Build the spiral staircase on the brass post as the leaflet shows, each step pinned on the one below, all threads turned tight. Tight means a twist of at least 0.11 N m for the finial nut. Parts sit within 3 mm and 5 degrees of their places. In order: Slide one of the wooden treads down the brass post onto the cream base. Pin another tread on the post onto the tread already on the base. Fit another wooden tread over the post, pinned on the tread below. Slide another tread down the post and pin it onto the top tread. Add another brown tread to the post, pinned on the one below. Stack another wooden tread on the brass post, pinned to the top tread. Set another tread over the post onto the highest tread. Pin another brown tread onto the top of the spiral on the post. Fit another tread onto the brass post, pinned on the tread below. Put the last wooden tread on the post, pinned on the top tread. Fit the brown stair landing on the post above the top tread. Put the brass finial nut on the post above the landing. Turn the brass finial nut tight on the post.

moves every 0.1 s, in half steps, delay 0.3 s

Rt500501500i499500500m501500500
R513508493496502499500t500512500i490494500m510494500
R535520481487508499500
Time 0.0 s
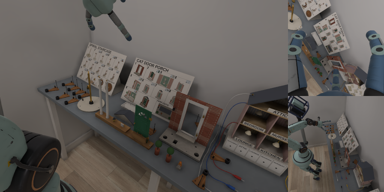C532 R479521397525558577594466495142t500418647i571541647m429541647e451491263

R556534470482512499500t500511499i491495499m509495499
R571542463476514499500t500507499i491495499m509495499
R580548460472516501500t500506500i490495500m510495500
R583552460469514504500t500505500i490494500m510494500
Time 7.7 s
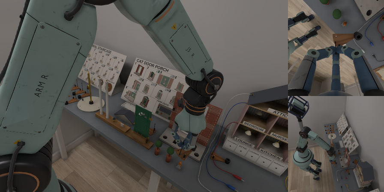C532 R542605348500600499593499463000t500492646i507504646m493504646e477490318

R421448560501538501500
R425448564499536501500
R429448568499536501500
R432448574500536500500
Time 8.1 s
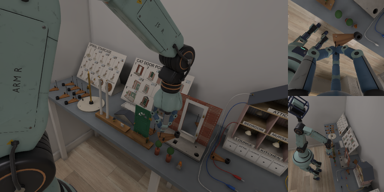C532 R524594358501600499579499439000t500492646i507504646m493504646e464486313

R433450577500536500500
R437450581501534501500
R441450582501532501500
R444452582500530500500
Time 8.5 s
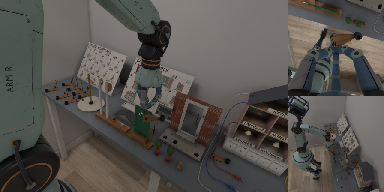C532 R508583373501600498560497420000t500492646i507504646m493504646e460485311

R445454581499526501500
R451458572501520501500
R465470555501514501500
R481484529501508501500
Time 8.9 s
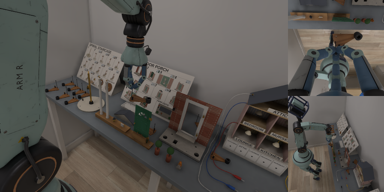C532 R495572390501600497540497408000t500492646i507504646m493504646e461486317

R493494510
hold
R500500500500500500500
hold
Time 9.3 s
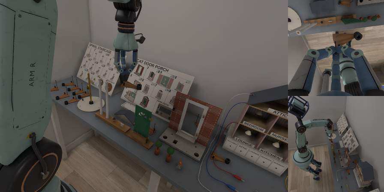C532 R489566399500600497532497405000t500492646i507504646m493504646e462487321

hold
B500502502
B501506504
B502511507
B502515510
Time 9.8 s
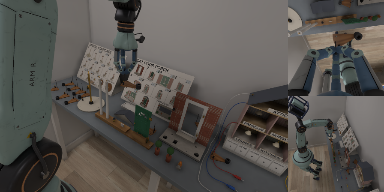C532 R489566399500600497531497405000t500492646i507504646m493504646e462487321

B502519513
B503523516
R500500500 B504527518
B504530520
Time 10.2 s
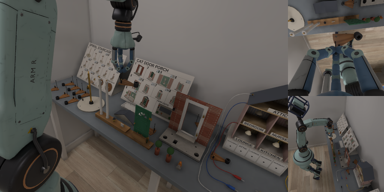C532 R484566405500600497534497406000t500492646i507504646m493504646e458487326

B504532522
B504534523
B504536525
B505537526
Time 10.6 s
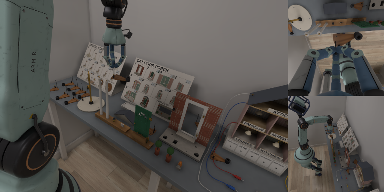C532 R473566417500600497539497408000t500492646i507504646m493504646e451487338

B505538526
B505538526
B504538526
B504537525
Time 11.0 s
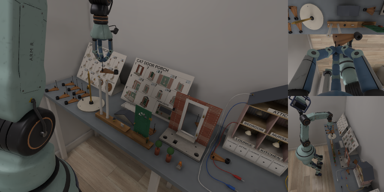C532 R456566432501600497546497411000t500492646i507504646m493504646e440487352

B504535524
B505534523
B504531522
Ri490495494m511494493 B504529520
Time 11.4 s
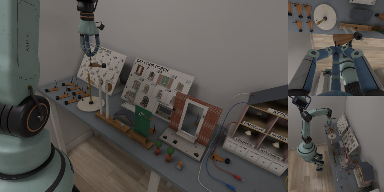C532 R440566444501600497552497414000t500492646i507504646m493504646e431487361

B503525517
B503521515
B502518512
B502514509
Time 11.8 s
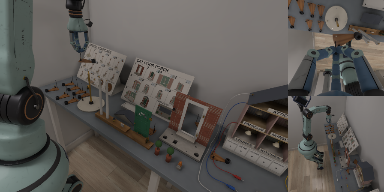C532 R424566455501600497557497418000t500492646i507504646m493504646e421487372

B502510506
B501505504
hold
hold
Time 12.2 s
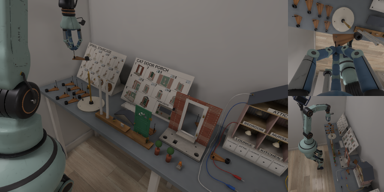C532 R414566461501600497560497420000t500492646i507504646m493504646e413487379

hold
hold
hold
R500510500
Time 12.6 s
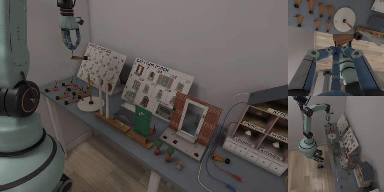C532 R413566462501600497561497421000t500492646i507504646m493504646e413487379

R503522500
R503526500
R503526500
R501526501
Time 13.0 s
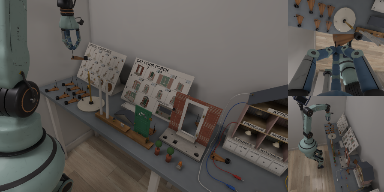C532 R413567462501600497561497421000t500492646i507504646m493504646e413487379

R501526501
R503526500
R503526500501498499500
R501526501
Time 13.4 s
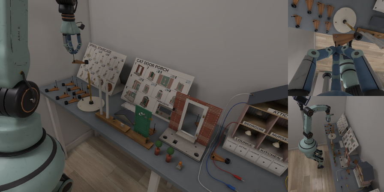C532 R414574462501600497561497421000t500492646i507504646m493504646e413488381

R501526501
R503522500
R501520499i491494494
R500516500
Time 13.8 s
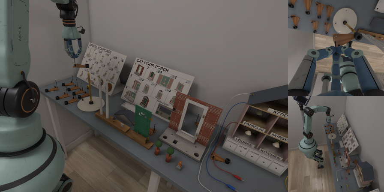C532 R414579462502600498562497421000t500492646i507504646m493504646e413488382

R500516500
R500514500
R500512500
R500510500
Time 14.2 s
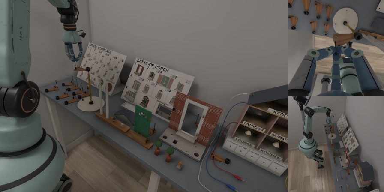C532 R414583462502600498561497421000t500492646i507504646m493504646e414488383

R500510500
R500510500
R500512500
R500514500
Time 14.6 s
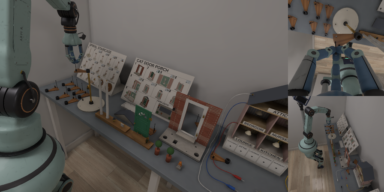C532 R414586462502600498561497421000t500492646i507504646m493504646e414489384

R503516500
R503522500
R503528500
R500538500
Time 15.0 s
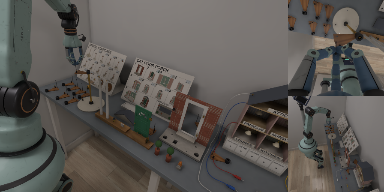C532 R414589462502600498561497421000t500492646i507504646m493504646e414489386

R500546500
R500552500
R500554500
R500546500
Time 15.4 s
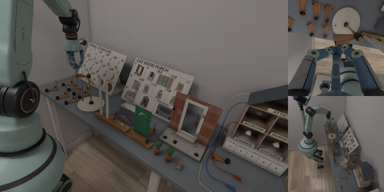C532 R415596462502600498561497421000t500492646i507504646m493504646e414490389

R500532500
R500522500
R500516500
hold
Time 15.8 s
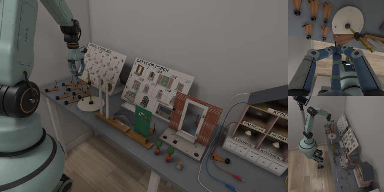C532 R415606462502600498561497421000t500492646i507504646m493504646e414492393

hold
hold
R499502499500498500500
R500504497501498501500
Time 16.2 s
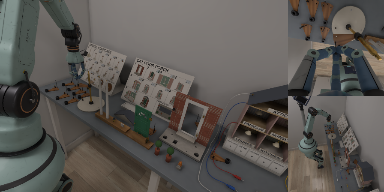C532 R415609462502600498561497421000t500492646i507504646m493504646e414493395

R501510499500498503500
R500516500
R500524500500500500500
R500530500
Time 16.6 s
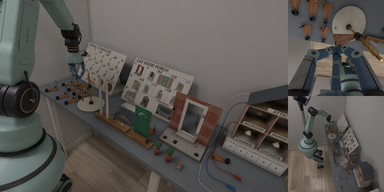C532 R415610462501600498562498422000t500492646i507504646m493504646e414493395

R500540500
R500550500
R500558500
R501558499
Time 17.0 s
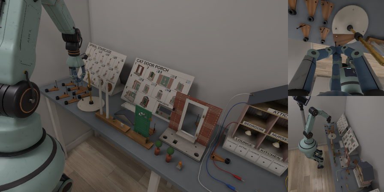C532 R415617462501600498562498422000t500492646i507504646m493504646e415495400

R501548499
R499536499
R499524499
R500516500
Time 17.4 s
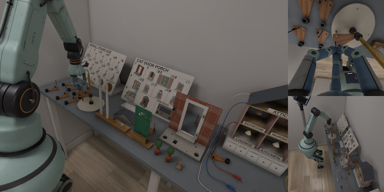C532 R415628462501600498562498422000t500492646i507504646m493504646e415500407

hold
R500502500
hold
hold
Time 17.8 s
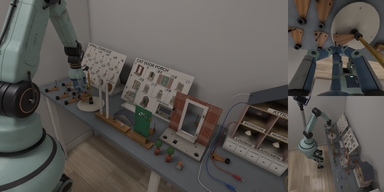C532 R415632461501600498562498422000t500492646i507504646m493504646e415502409

R500500500
R500502500
R500506500
R500508500
R500508500
R500508500
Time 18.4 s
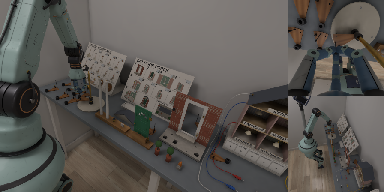C532 R415633461501600498562498422000t500492646i507504646m493504646e415502410

R500508500
R500506500499502499500
hold
R500502500500500500500
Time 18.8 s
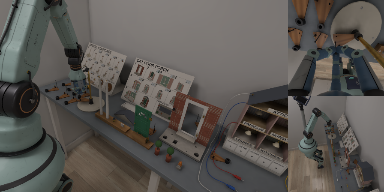C532 R415635461501600498562498422000t500492646i507504646m493504646e415503411

R500500500
hold
Rt501506497i493496496m508495495
Rt500502499i498499499m503498498
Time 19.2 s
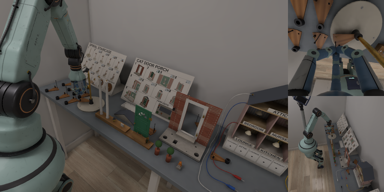C532 R415635461501600498562498421000t500492646i507504646m493504646e415503411

Rt500499500i501500500m499501500
Rt500497500i503501500m497502500
Rt500496500i503502500m497502500
hold
Ri502502500m497501500
Ri502501500m498501500
Rt500499500m498501500
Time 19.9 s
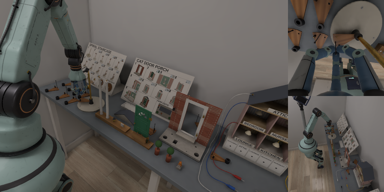C532 R415635461501600498562498422007t500488646i510505646m490506646e415503411

hold
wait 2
R499474501500494500500
R496450510500486500500
R485442533500468500500
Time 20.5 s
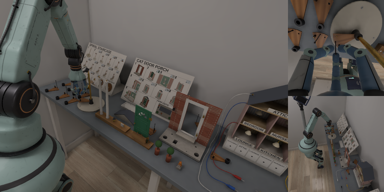C532 R415635461501600498562498422012t500486646i512507646m488507646e415503411

R475452559500450503500
R468468572500440503500
R466488573499436501500
R468498572501436501500
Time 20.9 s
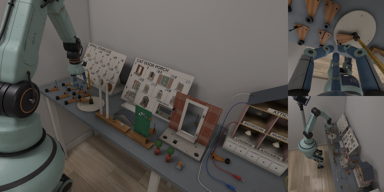C532 R413625466501600498575498434012t500486646i512507646m488507646e414500408

R469502570501436501500
R472504567501436501500
R469508567501436501500
R469510570501436501500
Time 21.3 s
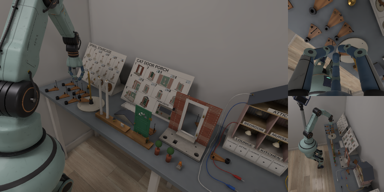C532 R405623484501600499598499481012t500486646i512507646m488507646e410507417

R466514573501436501500
R465520577501438501500
R468526574501444501500
R477534553501460501500
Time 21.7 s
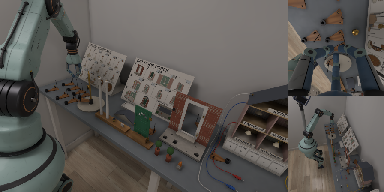C532 R398625499501600499596500529012t500486646i512507646m488507646e406517427

R489540526501480501500
R496528507503492500500
hold
R500500500
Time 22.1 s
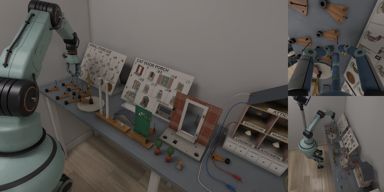C532 R392632511500600499583500556012t500486646i512507646m488507646e403529435

hold
hold
R504504501
R507510501501500501500
R504518501
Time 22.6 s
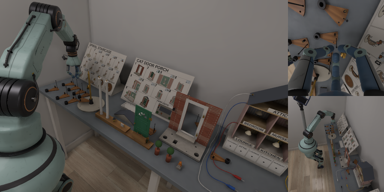C532 R392633511500600500582500557012t500486646i512507646m488507646e403529435

R501522501
R500524500
R500524500
R500518500
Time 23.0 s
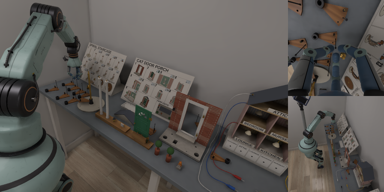C532 R393636511500600501582500557012t500486646i512507646m488507646e403531436

R500512500
hold
hold
Rt500504500i496498500m504498500
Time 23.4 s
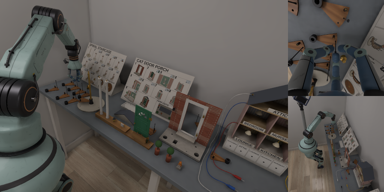C532 R393640511500600501582500557012t500486646i512507646m488507646e403533437

hold
Rm504498500
Rt500504500i496498500m504498500
Ri496498500m504498500
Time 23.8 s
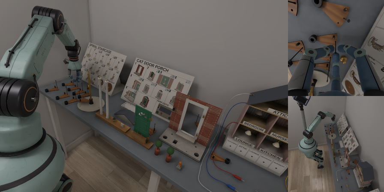C532 R393640511500600501582500557007t500489646i510506646m490506647e403533437

Rt500502501i498499500m502499500
R500502500t500502498i496498497m504497497
Rt500505496i492495494m508495494
R500500500t500508495i489494492m511493492
R500492500i490494494m510494494
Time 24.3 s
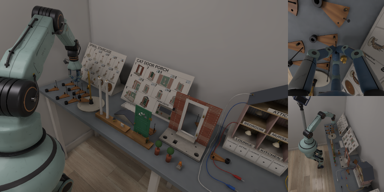C532 R393640511500600501582500557002t500491647i508505647m492505647e403533437

R500482500m510495494
R500472500i491495495
R500460500t500507496
R500452500
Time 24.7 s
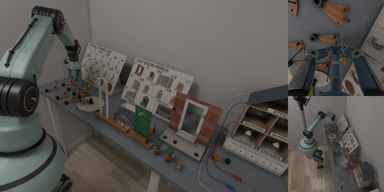C532 R393639511500600501582500557000t500491646i507504646m493504646e403532437

R500450500
R500456500
R500470500
R500484500
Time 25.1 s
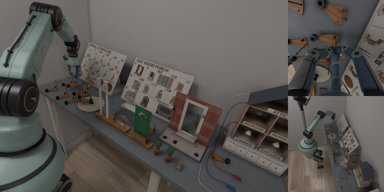C532 R393632511500600501582500557000t500492646i507504646m493504646e403528435

hold
hold
hold
R501474499500486500500
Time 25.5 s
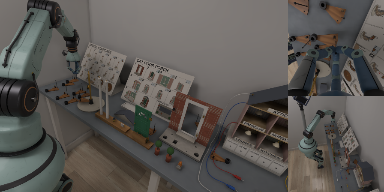C532 R393625511500600501582500557000t500492645i507504646m493504646e403525433

R503446497500470500500
R505428489500454500500
R507422481499442501500
R509426473497436500500
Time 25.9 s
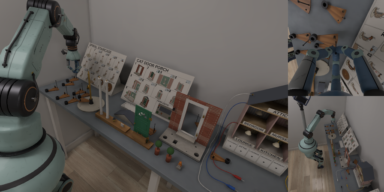C532 R393619511500600501575500566000t500492645i507504646m493504646e404523431

R513432469499434499500
R515442464500436500500
R515448461500436500500
R516452460499434499500
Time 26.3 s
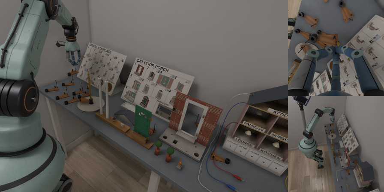C532 R395604505500600501538500593000t500492645i507504646m493504646e405514424

R517456456497434500500
R517462453497436500500
R517464453500436500500
R519466451500434500500
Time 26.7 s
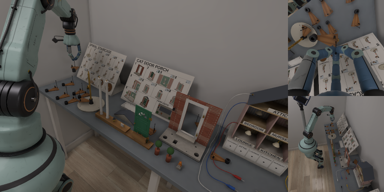C532 R399593496499600501490499600000t500492645i507504646m493504646e408505414

R521468449497434500500
R521472449497436500500
R520474447499436499500
R521474446500436500500
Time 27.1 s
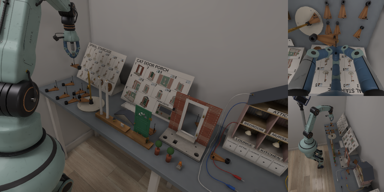C532 R403586486499600500444499583000t500492645i507504646m493504646e410497403

R523474441500434500500
R525474439499434499500m509494494
R525474436497434500500
R527476431497438500500
